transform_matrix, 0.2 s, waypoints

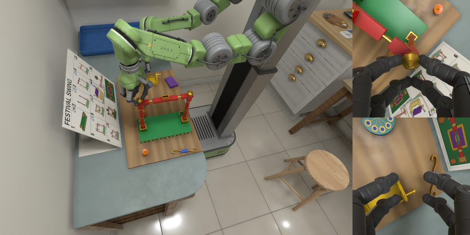R 535 -74 119, 33 9 -94, 89 -37 28, 34, tips 18 -25 146, 18 25 147, -18 25 146, -18 -25 146. L 573 214 260, 0 1 -100, 80 61 1, 18, tips 19 16 146, 18 -18 146, -18 -5 146, -18 6 146. Base. Camera 579 673 813, -21 -51 -84, -96 27 8
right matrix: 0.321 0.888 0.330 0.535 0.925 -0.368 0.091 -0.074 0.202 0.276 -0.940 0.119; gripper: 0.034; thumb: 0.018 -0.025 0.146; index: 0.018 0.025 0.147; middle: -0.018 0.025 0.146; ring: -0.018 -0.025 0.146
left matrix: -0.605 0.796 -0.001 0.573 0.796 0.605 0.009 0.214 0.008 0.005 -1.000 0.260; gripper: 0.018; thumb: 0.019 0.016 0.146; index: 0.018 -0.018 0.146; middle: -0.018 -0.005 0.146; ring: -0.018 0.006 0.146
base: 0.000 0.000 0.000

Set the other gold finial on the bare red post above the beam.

right matrix: 0.321 0.888 0.330 0.535 0.926 -0.368 0.090 -0.074 0.201 0.276 -0.940 0.119; index: 0.018 0.025 0.146; middle: -0.018 0.024 0.146; ring: -0.018 -0.024 0.146
left matrix: -0.152 0.988 -0.002 0.565 0.988 0.152 0.001 0.211 0.001 -0.002 -1.000 0.259; gripper: 0.003; thumb: 0.019 0.003 0.141; index: 0.016 0.000 0.139; middle: -0.018 0.014 0.136; ring: -0.018 -0.012 0.137
